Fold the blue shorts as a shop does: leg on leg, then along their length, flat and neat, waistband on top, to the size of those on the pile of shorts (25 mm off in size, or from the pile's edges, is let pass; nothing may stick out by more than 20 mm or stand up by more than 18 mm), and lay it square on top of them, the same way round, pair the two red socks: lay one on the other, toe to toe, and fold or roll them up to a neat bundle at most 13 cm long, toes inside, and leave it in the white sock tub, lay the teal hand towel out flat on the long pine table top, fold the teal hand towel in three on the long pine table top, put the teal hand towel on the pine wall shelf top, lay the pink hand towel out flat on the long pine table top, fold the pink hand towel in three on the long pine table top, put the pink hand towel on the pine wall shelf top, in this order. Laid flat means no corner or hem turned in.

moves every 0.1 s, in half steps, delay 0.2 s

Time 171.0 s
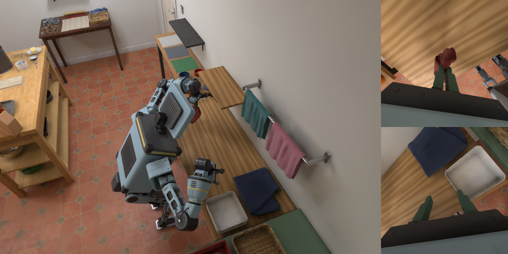C547 R526833449540591514493518402060e479821379 L497834608500600500457500410006e436803648

L521494448498468499500
L521494448498468499500
L521496448500468500500
L521496448500468500500e534478470
L521496448498468499500e532478469
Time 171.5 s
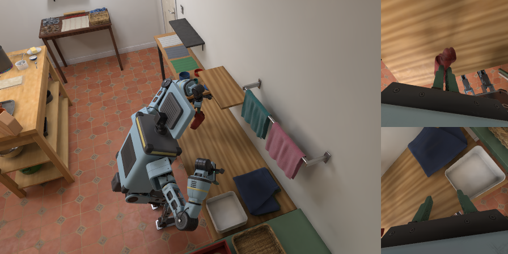C547 R526833449540591514493518402060e479821379 L502832594500600500485500401006e447799641

L521496448498468499500e532482469
L521496448500468500500e534482466
L521496448500468500500e536482462
L521498448500468500500e532486465
L521498448498468499500e531484462
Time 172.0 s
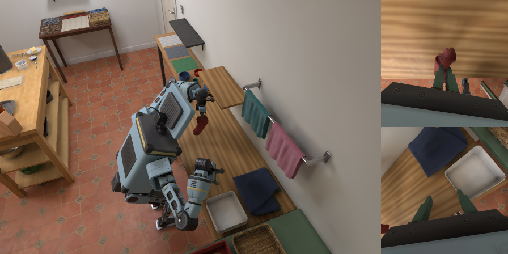C547 R526833449540591514493518402060e479821379 L508831579500600500515500401006e455794632

R500500500 L522498446498470499500e529484461
L520498445500470500500e529484459
L520498445500468500500
L522498446500468500500
L521500448500468500500
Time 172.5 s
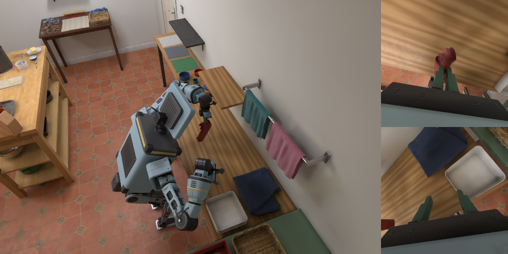C547 R526833449540591514493518402060e479821379 L514831563500600500546500411006e464790620

L519500447498468499500
L519498447498470499500
L517498455500474500500
L513500466501482498500
L507500483501490498500
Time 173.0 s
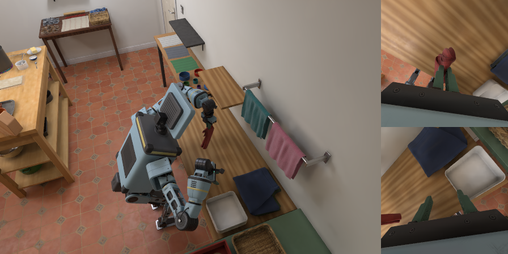C547 R526833449540591514493518402060e479821379 L518831550500600500568500427006e470787608

hold
hold
hold
hold
hold
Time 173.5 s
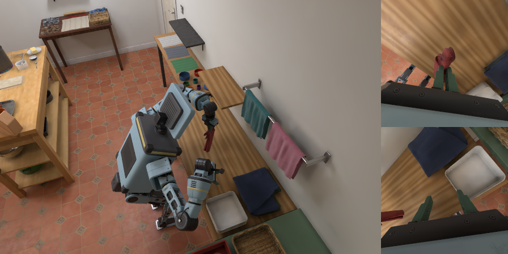C547 R526833449540591514493518402060e479821379 L519831547500600500573500431006e471787606

hold
hold
hold
hold
hold
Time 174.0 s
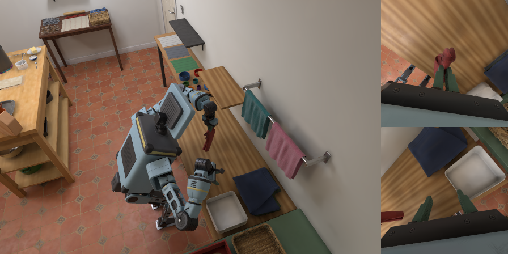C547 R526833449540591514493518402060e479821379 L519831547500600500572500431006e471787606

hold
hold
hold
hold
hold
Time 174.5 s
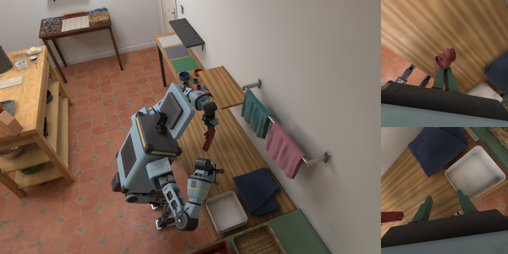C547 R526833449540591514493518402060e479821379 L519831547500600500572500431006e471787606

hold
hold
hold
hold
hold
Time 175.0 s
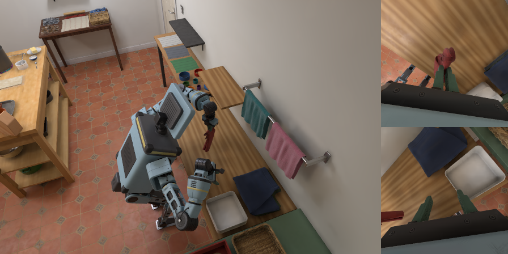C547 R526833449540591514493518402060e479821379 L519831547500600500572500431006e471787606

hold
B500499499
B499496495
B499492489
B498486482
B497481475
B495476468
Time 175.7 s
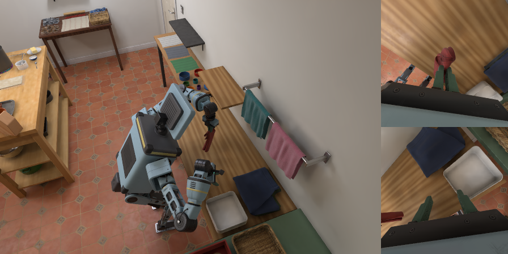C547 R525833442540591512490518402060e476821373 L521831540500600500570500429006e475787601

B495472463
B494469459
B494467456
B493465453
B493464452
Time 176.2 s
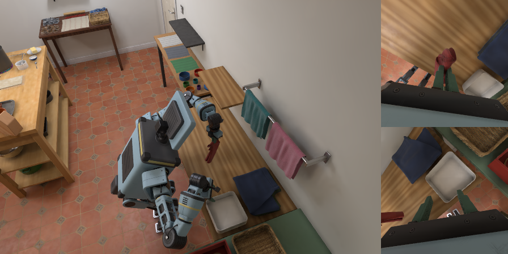C547 R516833410542591507476518405060e458821349 L526831507500600500559500420006e489787574

B493464452
B493465453
B493467456
B494470459
B495472462
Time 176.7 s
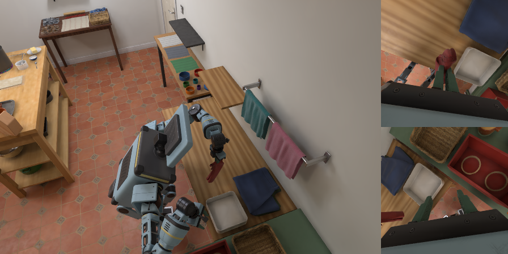C547 R500833376542591500461518410060e430821323 L526831470500600500546500411006e501787539

B496476467
B496480474
B497485480
B498490487
B500496494
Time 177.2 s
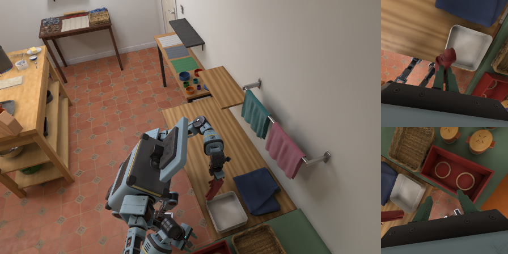C547 R484833351542591495450518415060e410821309 L522831442500600500534500406006e505787515

hold
hold
hold
hold
hold
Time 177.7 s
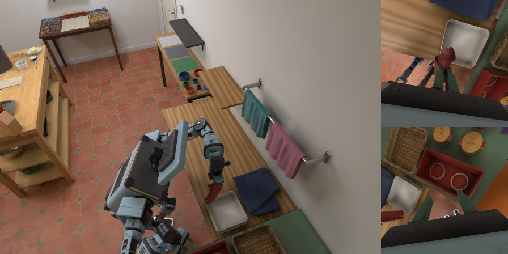C547 R483833349542591494449518416060e409821308 L522831439500600500533500406006e506787513

hold
hold
hold
hold
hold
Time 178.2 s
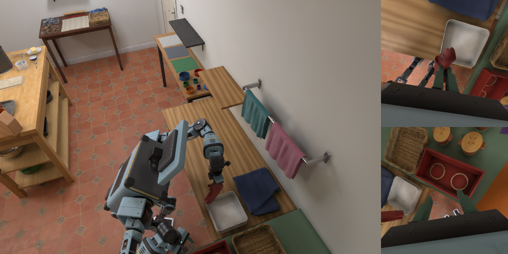C547 R482833349542591494449518416060e408821308 L521831438500600500533500406006e506787513

hold
hold
hold
hold
hold
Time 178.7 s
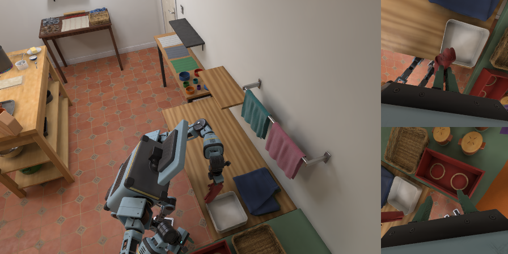C547 R482833349542591494449518416060e408821308 L521831438500600500533500406006e506787513

hold
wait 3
Le509518500
Le514530498
Le514528496
L505500498502500496500
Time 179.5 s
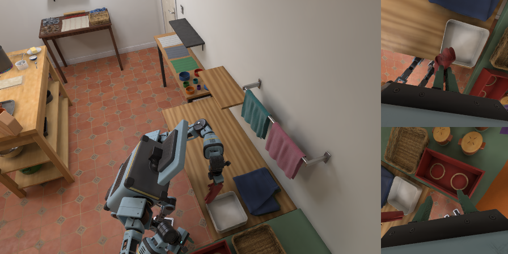C547 R482833349542591494449518416060e408821308 L521831438500600500533500406006e507790513

L510500498505500494500
L513502498507500490500
L518502496507500486500
L520504497508502484500
L518504496509502487500
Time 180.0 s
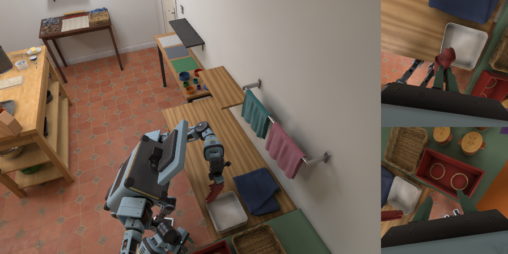C547 R482833349542591494449518416060e408820308 L524831438508600505533502406006e507791510

L516506495509500487500
L516508495510500485500
L514508494510502485500
L513508493509502487500
L510510494507500488500
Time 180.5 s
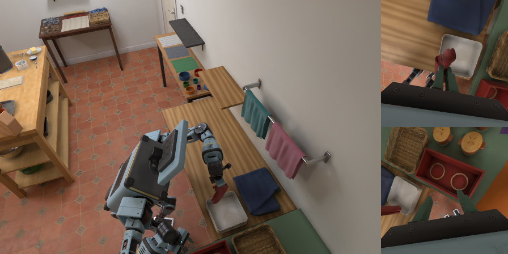C547 R482833349542591494449518416060e408820308 L529833436520597512532505406006e506789505

L508514493507500490500
L507520495507500495500
L507526495506500497500
L507532495504500497500
L507536495504500497500
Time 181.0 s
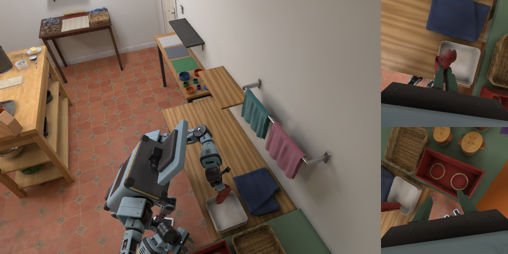C547 R482833349542591494449518416060e408820308 L531837434528594519533510406006e506790501

L506538492505502498500
L506536492506502497500
L506532489505500498500
L505526487504500497500
L507520483
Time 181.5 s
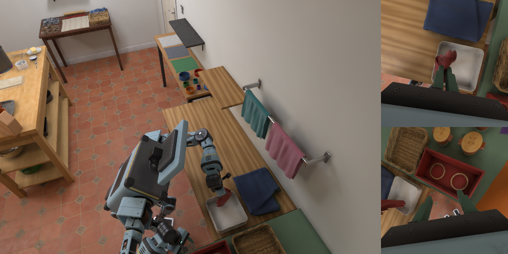C547 R482833349542591494449518416060e408820308 L533847432530592524533513406006e507795496

L508518480e495504475
L509516473
L510514469
L511516470
L512516473
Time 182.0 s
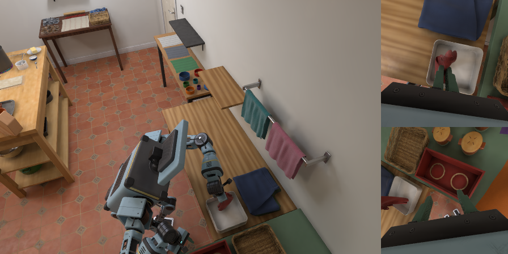C547 R482833349542591494449518416060e408821308 L535852426531592524533514406006e506797489

L509518473
L509522475496500498500e501526480
L508524477e505538487
L508526480496500498500e505538487
L508528481496500498500e502530492
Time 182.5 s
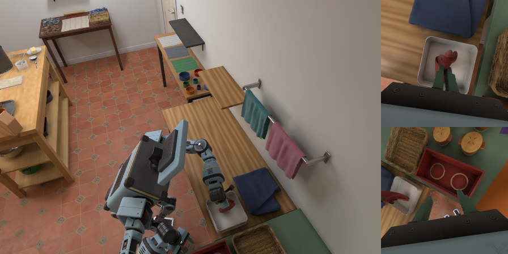C547 R482833349542591494449518416060e408820307 L538857419532592523533512406006e505804482

L507528483495500497500e503526495
L506530485492502498500e506526497
L506528485492502498500e504520500
L504530488493500496500e505518503
L504532488491500495500
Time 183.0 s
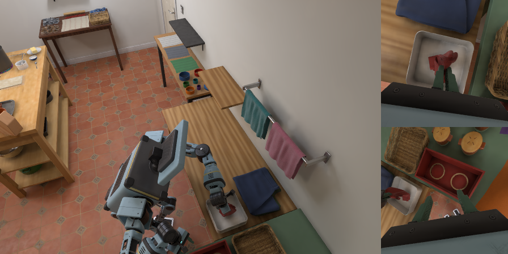C547 R482833349542591494449518416060e409821307 L539865414533593518532506406006e506812481

L504528493492500498500
L503520495494500499500e506524505
L499510497
hold
hold
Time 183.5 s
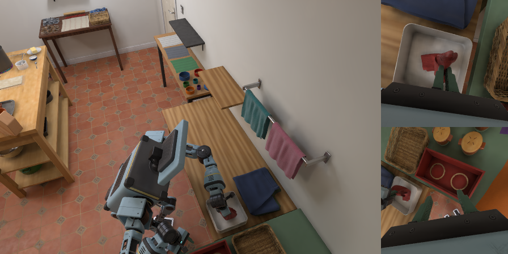C547 R482833349542591494449518416060e408820308 L540871412535593512533500405006e508817482

L502500501
hold
hold
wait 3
L497502501496498498500
L495504504493494496500
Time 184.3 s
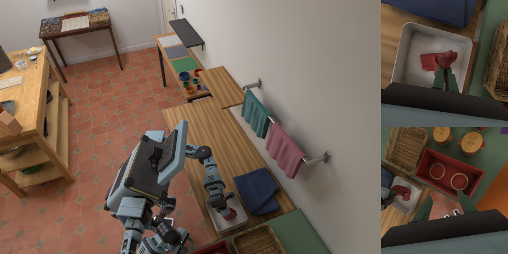C547 R482833349542591494449518416060e408820308 L540871412535593512533500405006e508817482

L494506508490492497500
L493508510488492496500
L493508510487490495500
L490510511485490494500
L490512511485490494500
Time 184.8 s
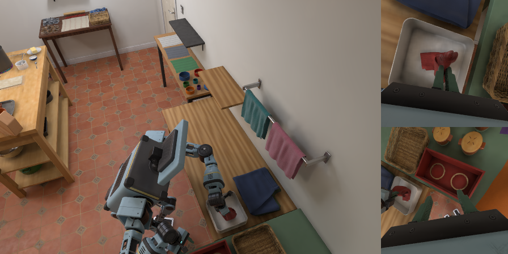C547 R482833349542591494449518416060e408820308 L539873414537593507538491408006e510818488

L489514512487490495500
L489514512487490495500
L489514512487492495500
L488516514487492495500e507506526
L488520514487490495500e506506528
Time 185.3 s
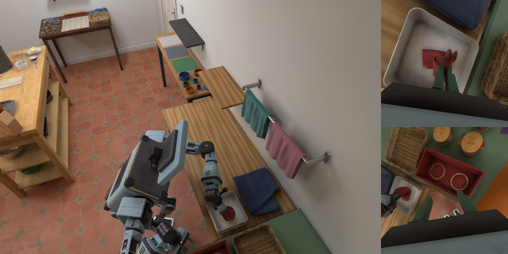C547 R482833349542591494449518416060e408820307 L536876417542591498546477414006e513821497

L491520513487490495500
L490520511487492495500
L491520509488494496500
L494522508490496497500
L494524508491496495500
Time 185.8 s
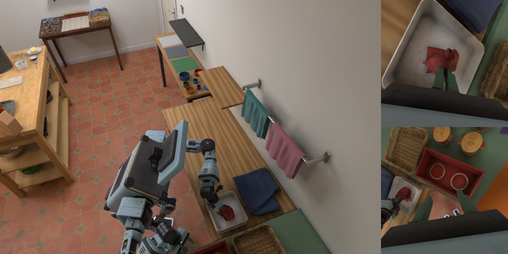C547 R482833349542591494449518416060e408820308 L533881421546588490551465422006e514824503

L494524508491496495500
L496518507493496496500
L498514504495498497500
L497508501
hold
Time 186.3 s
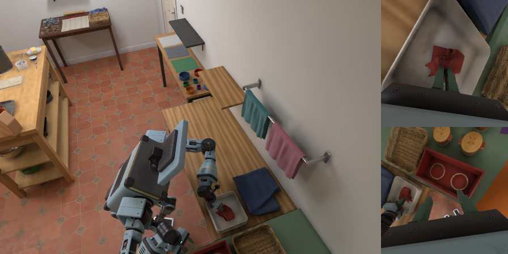C547 R482833349542591494449518416060e408820308 L531887423549586485553457427006e515828507

hold
hold
L501494498502500501500
L503486499505500503500
L503476499509502505500e499476488
L502472496511504506500e498472486
